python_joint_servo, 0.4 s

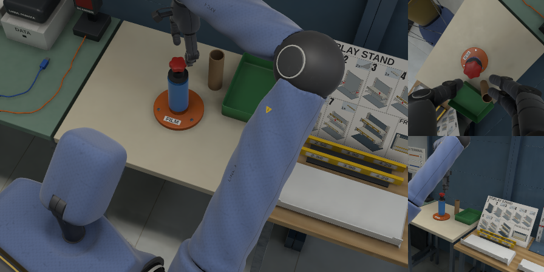R joints 138 1 -109 95 -68 46 132, 634 195 255, 0 0 -100, 60 80 0, 53, tips 0 -39 176, 15 37 178, -15 37 178. Torso joints 452. Camera -167 -453 1445, 44 31 -84, 62 -79 2
arm.servo_j([2.409, 0.025, -1.894, 1.655, -1.192, 0.810, 2.296])
arm.gripper.move(0.053)
arm.move_thumb(0.000, -0.039, 0.176)
arm.move_index(0.015, 0.037, 0.178)
arm.move_middle(-0.015, 0.037, 0.178)
torso.move(0.452)

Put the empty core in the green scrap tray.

arm.servo_j([2.344, -0.009, -2.039, 1.506, -1.153, 0.800, 2.148])
arm.gripper.move(0.054)
arm.move_index(0.015, 0.037, 0.177)
